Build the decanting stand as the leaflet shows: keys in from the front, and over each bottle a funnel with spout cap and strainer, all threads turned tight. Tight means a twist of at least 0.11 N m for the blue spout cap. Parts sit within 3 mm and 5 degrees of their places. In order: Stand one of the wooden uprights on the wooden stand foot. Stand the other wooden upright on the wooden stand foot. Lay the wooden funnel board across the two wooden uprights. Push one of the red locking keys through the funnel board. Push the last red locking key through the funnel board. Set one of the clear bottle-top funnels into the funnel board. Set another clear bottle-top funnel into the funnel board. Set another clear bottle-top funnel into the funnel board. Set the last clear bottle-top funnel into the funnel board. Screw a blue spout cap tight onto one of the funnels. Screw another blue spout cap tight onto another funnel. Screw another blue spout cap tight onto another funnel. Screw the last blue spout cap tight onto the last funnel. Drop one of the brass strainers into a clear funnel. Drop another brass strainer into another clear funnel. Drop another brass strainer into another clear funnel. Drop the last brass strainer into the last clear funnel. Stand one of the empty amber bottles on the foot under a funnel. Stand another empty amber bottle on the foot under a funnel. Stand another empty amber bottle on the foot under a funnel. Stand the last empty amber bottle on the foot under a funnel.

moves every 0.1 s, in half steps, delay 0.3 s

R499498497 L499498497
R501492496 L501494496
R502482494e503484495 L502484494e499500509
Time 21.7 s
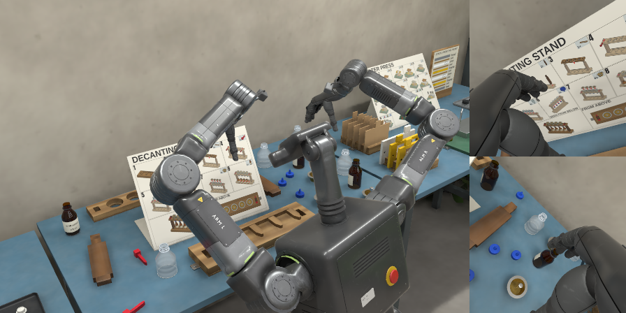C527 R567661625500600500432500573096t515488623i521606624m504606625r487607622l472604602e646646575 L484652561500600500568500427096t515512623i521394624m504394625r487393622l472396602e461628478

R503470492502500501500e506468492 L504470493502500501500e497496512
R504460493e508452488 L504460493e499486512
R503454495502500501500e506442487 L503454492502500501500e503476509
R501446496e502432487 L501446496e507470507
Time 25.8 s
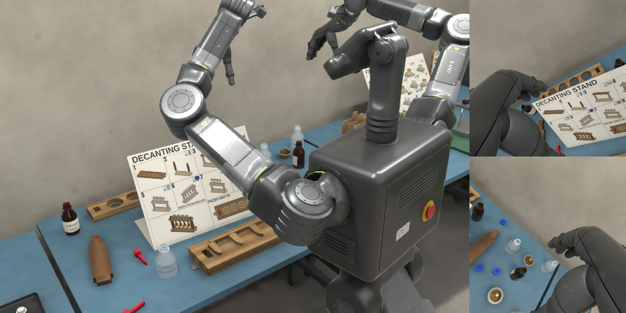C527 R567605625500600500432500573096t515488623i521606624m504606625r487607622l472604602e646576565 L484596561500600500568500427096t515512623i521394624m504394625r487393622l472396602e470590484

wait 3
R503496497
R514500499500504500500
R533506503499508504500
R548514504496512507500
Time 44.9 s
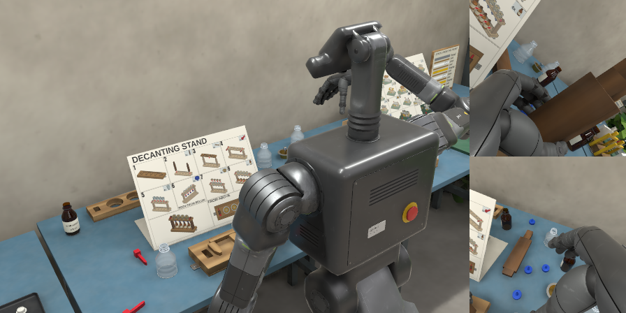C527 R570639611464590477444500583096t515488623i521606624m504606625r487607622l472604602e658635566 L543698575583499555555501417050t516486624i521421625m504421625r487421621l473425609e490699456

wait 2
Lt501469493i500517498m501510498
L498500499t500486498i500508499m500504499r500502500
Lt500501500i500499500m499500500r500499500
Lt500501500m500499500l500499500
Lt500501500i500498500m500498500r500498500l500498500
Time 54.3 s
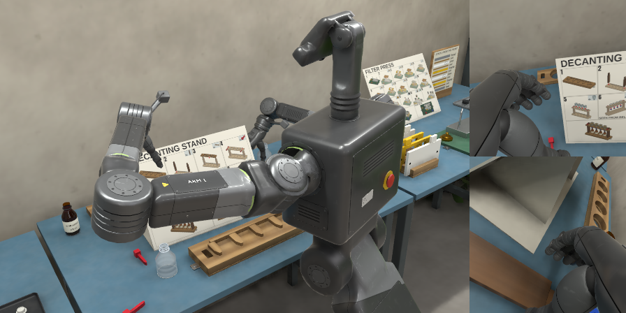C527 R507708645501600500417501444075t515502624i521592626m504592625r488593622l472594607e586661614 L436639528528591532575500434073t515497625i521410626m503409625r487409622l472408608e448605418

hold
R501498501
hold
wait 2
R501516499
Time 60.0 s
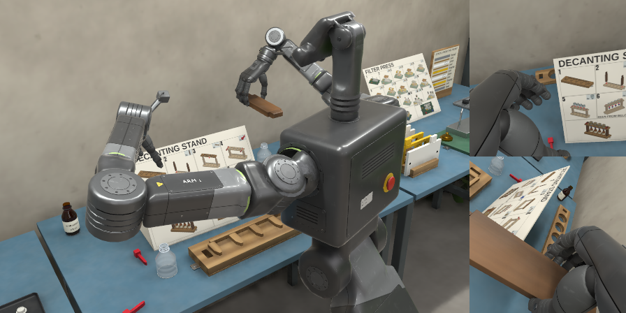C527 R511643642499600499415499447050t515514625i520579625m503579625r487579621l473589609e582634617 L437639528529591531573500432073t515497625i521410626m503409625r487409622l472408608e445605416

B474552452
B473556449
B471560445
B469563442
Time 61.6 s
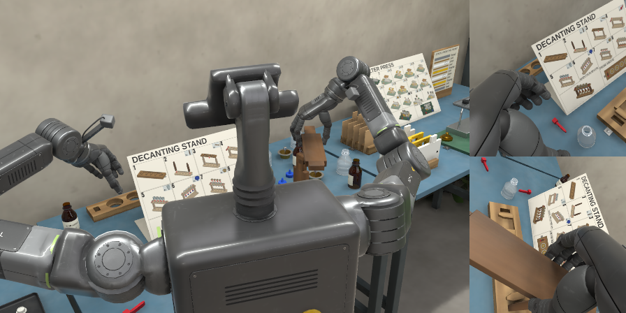C527 R548643551499600500400499505050t515514625i520579625m503579625r487579621l473589609e593634492 L422639500541591509521500402073t515497625i521410626m503409625r487409622l472408608e366605405

B486528474
B490520481
B493513488
hold
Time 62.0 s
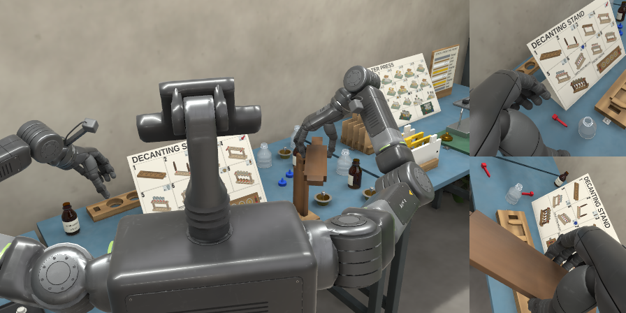C527 R549643533500600501401500516050t515514625i520579625m503579625r487579621l473589609e586634469 L417639496542591504510500401073t515497625i521410626m503409625r487409622l472408608e351605408

Rt499534491m501489498
hold
hold
hold
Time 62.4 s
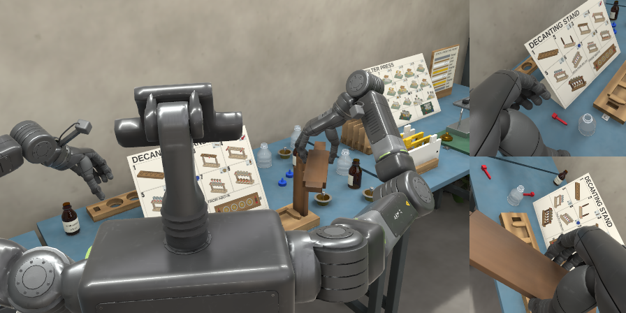C527 R548643526500600501402500520050t515514625i520579625m503579625r487579621l473589609e583634461 L415639495542591503506500400073t515497625i521410626m503409625r487409622l472408608e346605410

hold
hold
hold
Rt502534491
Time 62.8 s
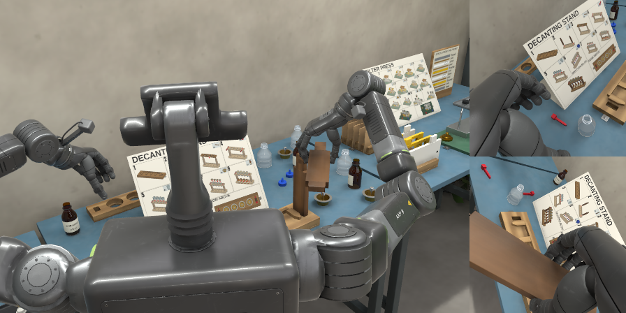C527 R549643527499600500402499520050t514514624i521579625m504580625r487580621l473589609e583634461 L416639496542591503506500400073t515497625i521410626m503409625r487409622l472408608e346605409

hold
hold
R476504497510506493500
R452514493523510485500
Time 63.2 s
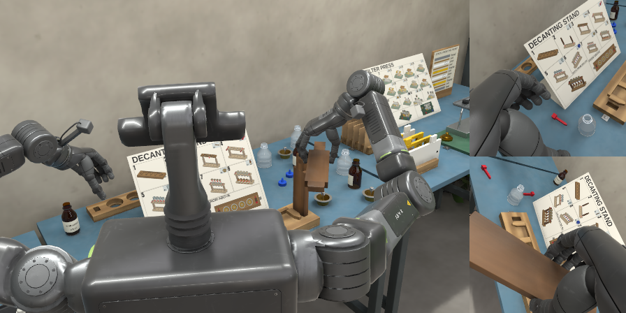C527 R549643527500600500402500520050t514514624i521579625m504580625r487580621l473589609e583634461 L416639496542591503506500400073t515497625i521410626m503409625r487409622l472408608e346605409

R436520490529512480500
R432520492529514480500
R432520492531514480500
R430522494531514480500
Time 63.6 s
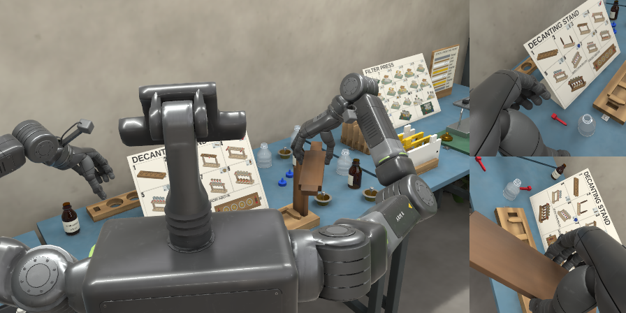C527 R544645527505600508403503524050t514514624i521579626m504580625r487580621l473589609e584637460 L416639496542591503506500400073t515497625i521410626m503409625r487409622l472408608e346605409

R432522494531514480500
R432522494531514480500
R432522492531514480500
R432522494531514480500
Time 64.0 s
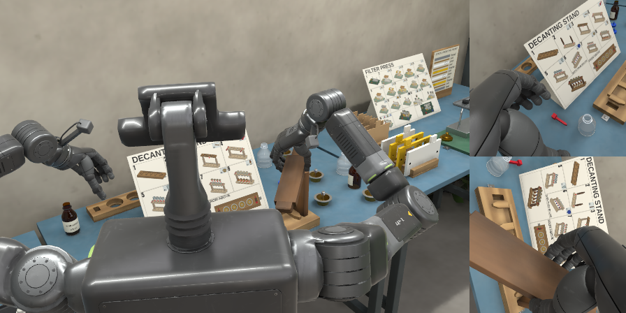C527 R531649527522594528407511535050t514514624i521579626m504580625r487580621l473589609e584643458 L416639496542591503506500400073t515497625i521410626m503409625r487409622l472408608e346605409

R432524494531514480500t503534491
R434524494531514480500
R434524494531514480500
R432524496531514478500
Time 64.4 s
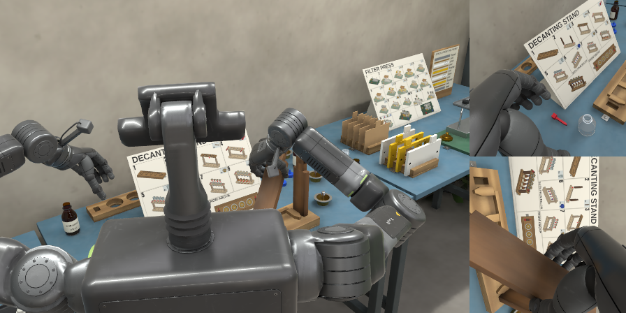C527 R517654527538581544413515547050t514514624i521579626m504580625r487580621l473589609e578646461 L416639496542591503506500400073t515497625i521410626m503409625r487409622l472408608e346605409

R434524496531514478500
R436524496531514480500
R434524496531514480500
R434524498531514480500
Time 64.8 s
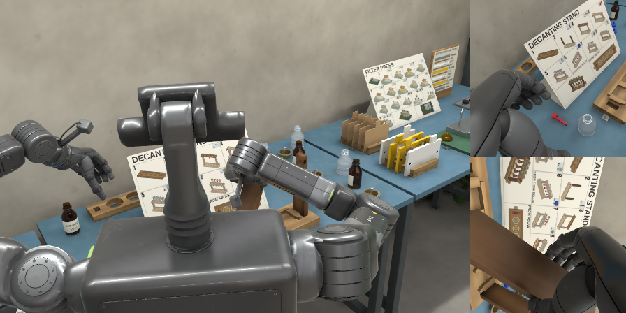C527 R504659526554563556421516559050t516514624i521579626m504580625r487579621l473589609e566650466 L416639496542591503506500400073t515497625i521410626m503409625r487409622l472408608e346605409

R436524498531514478500
R436526498531514478500
R436524496531514480500
R436526496531512480500
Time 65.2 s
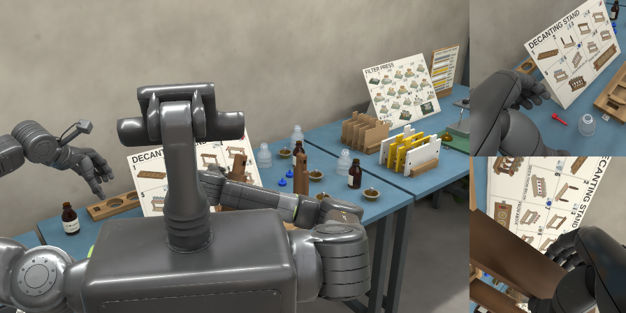C527 R490663526568541561430513570050t516514624i521579626m504580625r487579621l473589609e550654470 L416639496542591503506500400073t515497625i521410626m503409625r487409622l472408608e346605409

R438530499531512480500e406508489
R442538499529512482500e407518477
R464542500519508489500t500534491e436532470
R486544497508502494500e469534474
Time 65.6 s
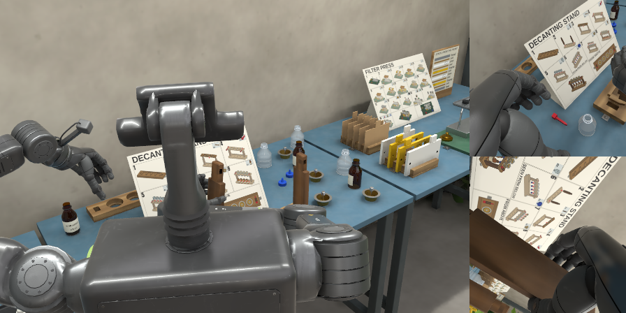C527 R477668526579516560439506579050t516514624i521579626m504579625r487579621l473589609e531657470 L416639496542591503506500400073t515497625i521410626m503409625r487409622l472408608e346605410

R502526498
R504510498
hold
hold
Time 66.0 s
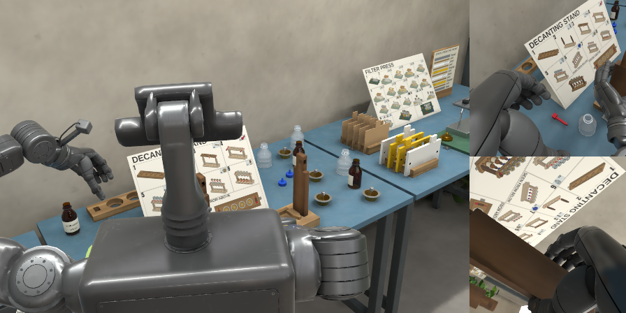C527 R468676526583500556444500583050t516514624i521579626m504580625r487579621l473589609e517662465 L415639496542591503506500400073t515497625i521410626m503409625r487409622l472408608e346604410

hold
R502502498498500500500
R504506498496500500500
R504508498496500500500
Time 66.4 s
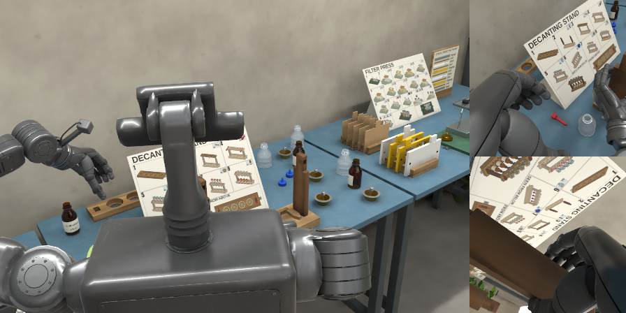C527 R469678526583500556444500583050t516514624i521579626m504580625r487579621l473589609e517662465 L416639496542591503506500400073t515497625i521410626m503409625r487409622l472408608e346604410

R504508498
R504510498498500500500
R502510498
R502508498
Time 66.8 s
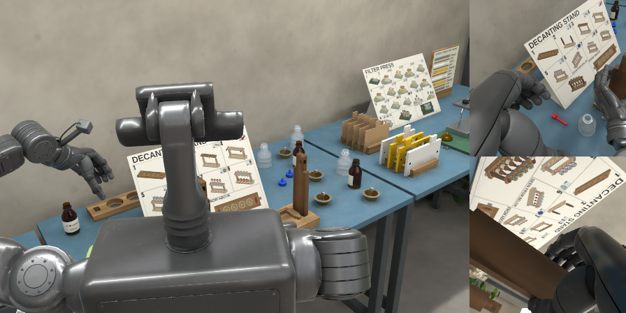C527 R469679526583501556444502583050t516514624i521579626m504580625r487579621l473589609e517663464 L416639496542591503506500400073t515497625i521410626m503409625r487409622l472408608e346604410

R502508498
R502510498
R502510498
R502510498
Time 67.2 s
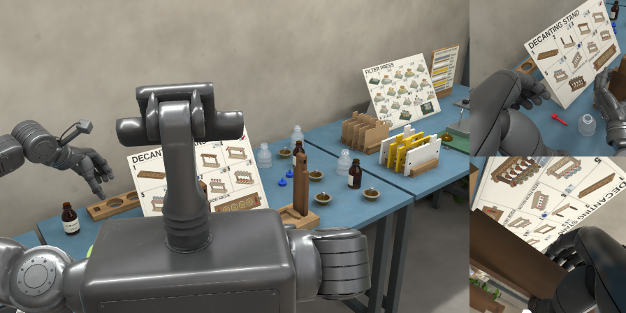C527 R469682526583501556444503583050t516514624i521579626m504580625r487579621l473589609e517664464 L416639496542591503506500400073t515497625i521410626m503409625r487409622l472408608e346604410

R502510498
R502510498
R502508498
R502508498
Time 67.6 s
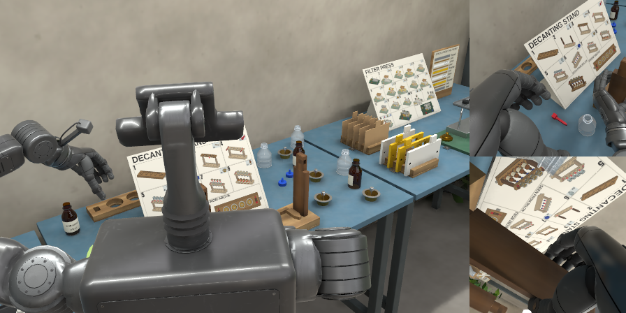C527 R469684526583501556444503583050t516514624i521579626m504580625r487579621l473589609e517665463 L416639496542591503506500400073t515497625i521410626m503409625r487409622l472408608e346604410

R502510498t499534491r501496500
R502510498
R502508498
hold
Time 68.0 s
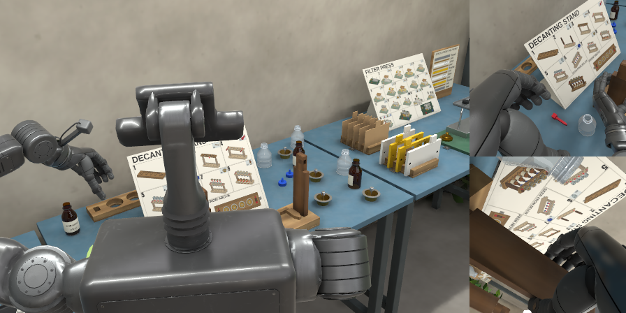C527 R469687526583501556444503583050t516514624i521579626m504580625r487579621l473589609e516666462 L416639496542591503506500400073t515497625i521410626m503409625r487409622l472408608e346604410

R502506498498500500500
R502504498
hold
R502498500500500500500
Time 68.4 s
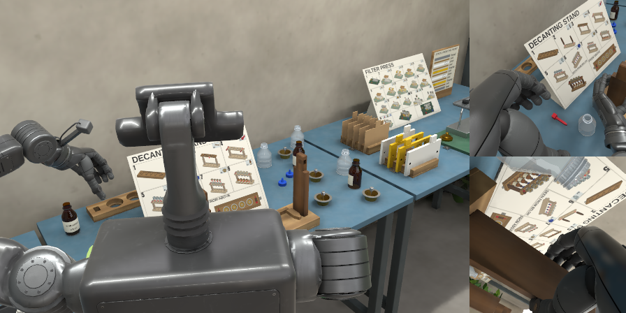C527 R469688526583501556444502583050t514515624i520579626m504580626r488580622l473589609e516667461 L416639495542591503506500400073t515497625i521410626m503409625r487409622l472408608e346604410

hold
hold
Rt502533491r500495500
R502498498500500500500
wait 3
Rt502532492i500482497
Rt501516498i500492499m500495499r500498500
Rt500499500i500501500m500500501r500501500
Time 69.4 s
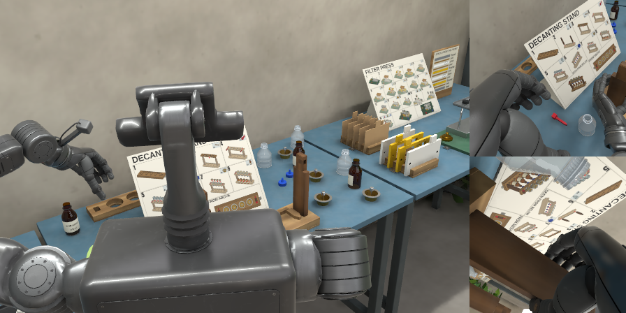C527 R469688526583501556444502583050t514514624i520579626m504580626r488580622l473589609e516667461 L416639495542591503506500400073t515497625i521410626m503409625r487409622l472408608e346604410

Rm500501500l500501500
Rt500499500i500502500m500502500r500502500l500502499
Rt500499500i500502500m500502500r500503500l500503499
Rt500498500i500503500m500503500r500504500l500504499
Rt500491500i500508500m500508500r500508500l499509496
Rt501491500i500509500m500509499r500509500l500508497
Rt501494500i500505500m500506499r500505499l499507497
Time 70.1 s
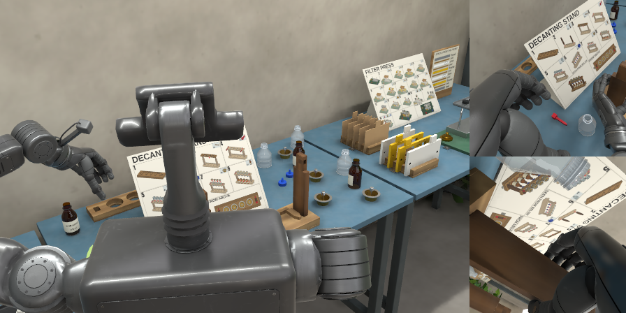C527 R469688526583501556444502583055t514511624i520582626m504582626r488582622l473589609e516667461 L416639495542591503506500400073t515497625i521410626m503409625r487409622l472408608e346604410

Rl499504498
R491496489498500500500l500499500
R469492474l500498501
R460468468l501496502
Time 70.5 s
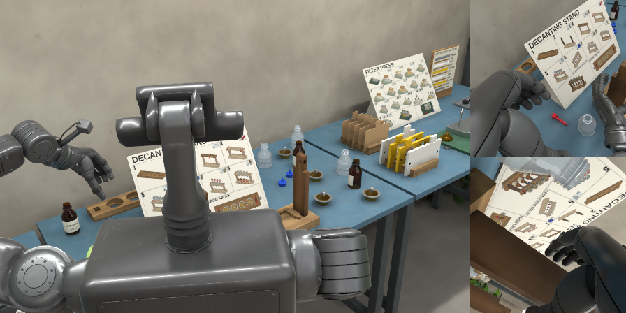C527 R469688526583501556444502583072t515503625i520590626m504591625r488591622l472597606e516667461 L416639496542591503506500400073t515497625i521410626m503409625r487409622l472408608e346604410

R467434474l500497502
R483404485498500502500l500496502
R498390494498502504500i501500500
R520396505493504510500e516454533
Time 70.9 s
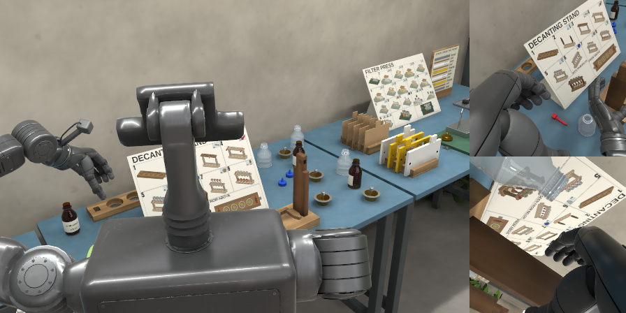C527 R464686522583501556444503583073t515503624i520590626m504591625r488591621l472596606e512666460 L416639496542591503506500400073t515497625i521410626m503409625r487409622l472408608e346604410

R541410514487506519500e530454534
R555436519480508527500e542456532
R561462521478510531500e546456531
R561486519478510531500e549472523
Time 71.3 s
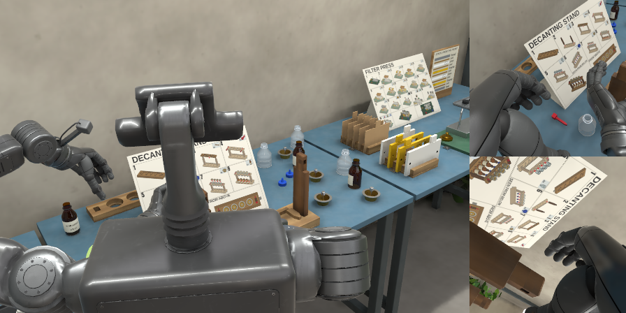C527 R462666521583505555445503583073t515503624i521590626m504591625r488591621l472592608e513659465 L416639495542591503506500400073t515497625i521410626m503409625r487409622l472408608e346604410

R561494521480510533500e549490513
R559496517480510533500
R559496515480510533500
R559494513482510533500
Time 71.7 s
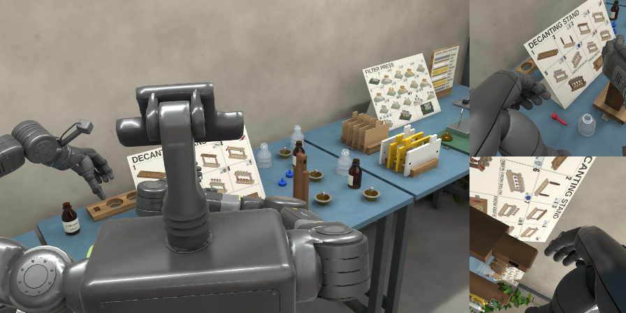C527 R474658525583530548449505586073t515503624i521590626m504591625r488591621l472592608e523651472 L416639496542591503506500400073t515497625i521410626m503409625r487409622l472408608e346605410

R557490511484512533500
R556488507484512535500
R554486503484512535500
R554484501486512533500e542496498
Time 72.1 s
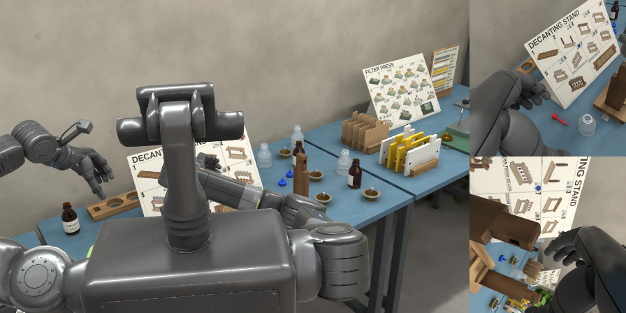C527 R485659529576555536454506588073t515503624i521590626m504591625r488591621l472592608e532652472 L416639496542591503506500400073t515497625i521410626m503409625r487409622l472408608e346605410

R552482497488512533500e548486501
R552478495488514535500e546492499
R552478493488514537500
R551476491490512537500
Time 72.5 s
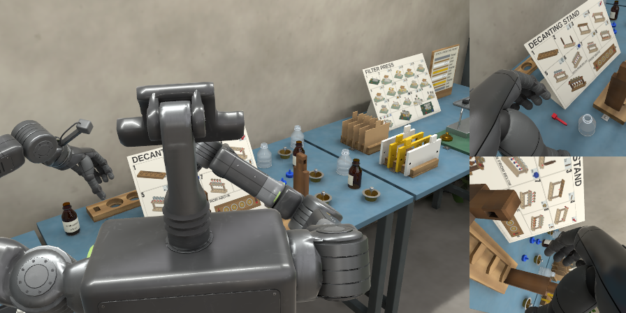C527 R496657530562575523460505592073t515503624i521590626m504591625r488591621l472592608e540653471 L416639496542591503506500400073t515497625i521410626m503409625r487409622l472408608e346605409

R549474487490512536500
R549472483492514536500
R547472481492514536500e533508488
R549470477494514536500e549498487
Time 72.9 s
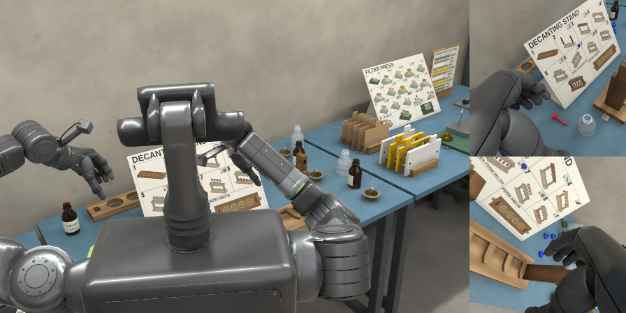C527 R505654528542590511467503594073t515503624i521590626m504591625r488591621l472592608e549654470 L416639496542591503506500400073t515497625i521410626m503409625r487409622l472408608e346605409

R547468475494512536500e561488485
R546468470494512536500e569486482
R544466464494512538500e571486476
R544462456496512538500e574486470
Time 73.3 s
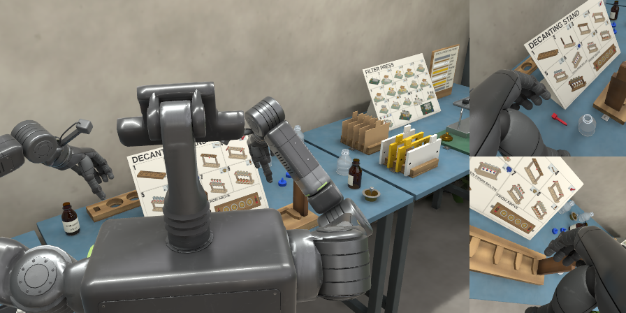C527 R514648524518598503476501597073t515503624i521590626m504591625r488591621l472592608e557655468 L416639496542591503506500400073t515497625i521410626m503409625r487409622l472408608e346605409

R545462450496512538500e576488462
R543462444496512538500e581488454
R541460438496510538500e581486446
R535464442496508536500e575486442
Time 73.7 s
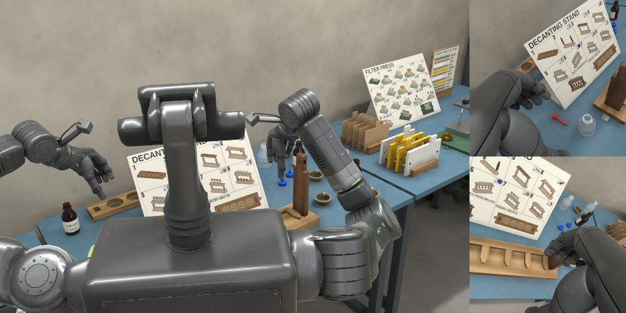C527 R522642517492600499484500599073t515503624i521590626m504591625r488591621l472592608e571652463 L416639496542591503506500400073t515497625i521410626m503409625r487409622l472408608e346605409

R531470450496508530500e565486444
R520480467497506520500e542488462
R509490484e519494483
Re504498496
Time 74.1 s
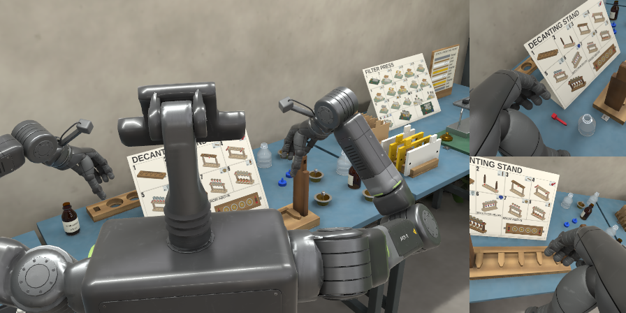C527 R529634506466594498492499600073t515503624i521590626m504591625r488591621l472592608e588649452 L416639495542591503506500400073t515497625i521410626m503409625r487409622l472408608e346605409

hold
hold
B502496500
B507485500
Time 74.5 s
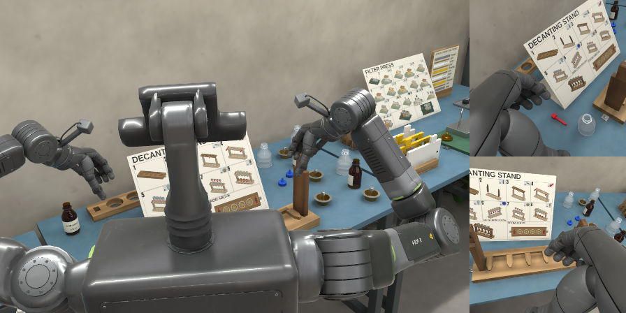C527 R531631502458591498494500600073t515503624i521590626m504591625r488591621l472592608e593648447 L416639495542591503506500400073t515497625i521410626m503409625r487409622l472408608e346605409

B515471501
B521458501
B525450501
B526448500
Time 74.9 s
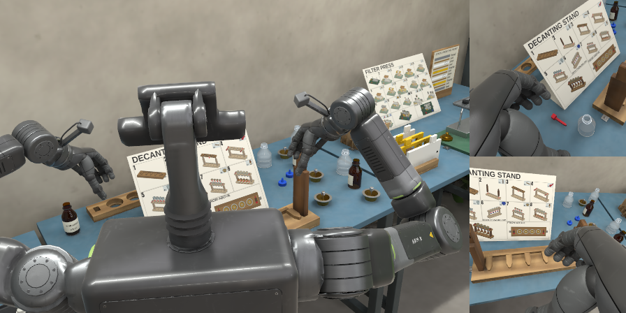C527 R532631502458591498494500600073t515503624i521590626m504591625r488591621l472592608e596648448 L417639496543590503506500400073t515497625i521410626m503409625r487409622l472408608e348605411

B525452501
B521460501
R484492491 B515471501
B507487500
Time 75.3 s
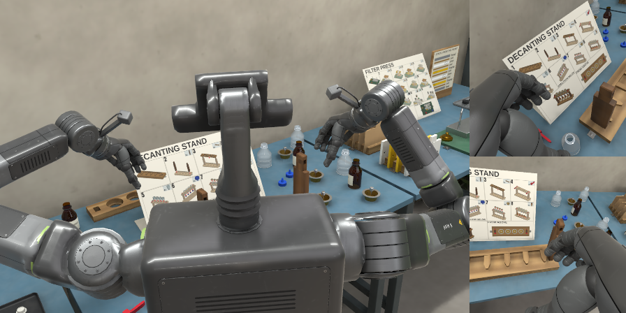C527 R553632514457590497494500600073t515503624i521590626m504591625r488591621l472592608e614648459 L438639508542591503507500400073t515497625i521410626m503409625r487409622l472408608e367604422

B505498500
B511501500
B522500500
B534499500
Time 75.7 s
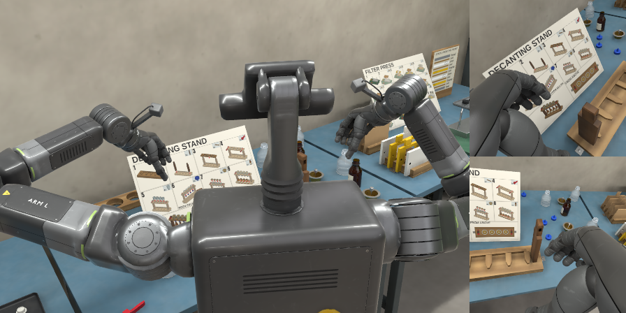C527 R565632522457590497494500600073t515503624i521590626m504591625r488591621l472592608e626648468 L450639515542591503507500400073t515497625i521410626m503409625r487409622l472408608e379605428

B544499500
B551499500
B557499500
B561498500
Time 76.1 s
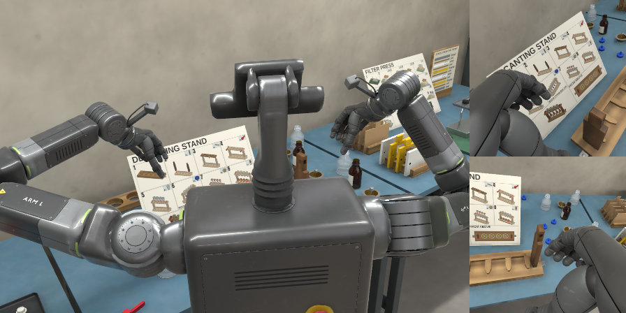C527 R562630527458591498494499600073t515503624i521590626m504591625r488591621l472592608e625648475 L447638521542590504507501400073t515497625i521410626m503409625r487409622l472408608e378604436

B562499500
B561499500
B559499500
B556499500
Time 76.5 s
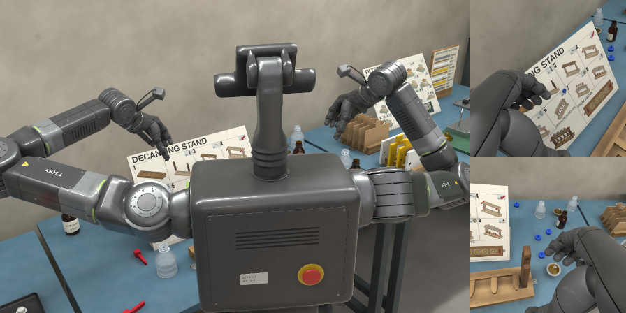C527 R562631552458591498494500600073t515503624i521590626m504591625r488591621l472592608e625648498 L447639546542591503507500400073t515497625i521410626m503409625r487409622l472408608e377605459

B551499500
B545499500
B534499501
B525500501
